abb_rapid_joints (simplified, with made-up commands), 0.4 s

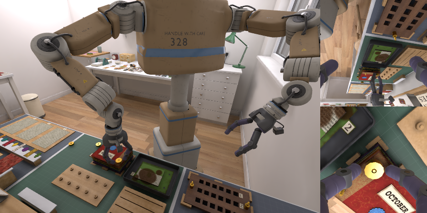R joints 55 58 -99 104 -55 -26 -149, 257 -371 63, 0 0 -100, 14 -99 0, 31, tips 0 -24 146, 0 23 147. L joints 88 9 -127 67 -27 37 -38, 413 35 196, -21 -53 -82, 93 -37 0, 95, tips 0 56 146, 0 -55 147. Torso joints 670. Base. Camera 735 -343 560, -84 26 -48, 29 96 1
T_ROB_R: MoveAbsJ [55.0,58.4,-98.8,103.9,-54.8,-26.1,-149.1], v10, fine, tool0;
T_ROB_R: g_MoveTo 31.1;
T_ROB_R: Set_thumb [0.0,-24.4,145.7];
T_ROB_R: Set_index [0.0,23.3,146.6];
T_ROB_L: MoveAbsJ [88.3,9.1,-126.9,66.8,-26.7,36.5,-38.0], v10, fine, tool0;
T_ROB_L: g_MoveTo 94.6;
T_ROB_L: Set_thumb [0.0,55.7,146.0];
T_ROB_L: Set_index [0.0,-55.4,146.7];
Set_torso [670.1];
Set_base [0.0,0.0,0.0];

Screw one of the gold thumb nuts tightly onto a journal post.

T_ROB_R: MoveAbsJ [54.6,58.4,-98.3,103.5,-54.8,-25.8,-146.3], v10, fine, tool0;
T_ROB_R: g_MoveTo 20.4;
T_ROB_R: Set_thumb [0.0,-18.7,145.7];
T_ROB_R: Set_index [0.0,16.6,146.6];
T_ROB_L: g_MoveTo 95.1;
T_ROB_L: Set_thumb [0.0,55.9,146.0];
T_ROB_L: Set_index [0.0,-55.8,146.6];
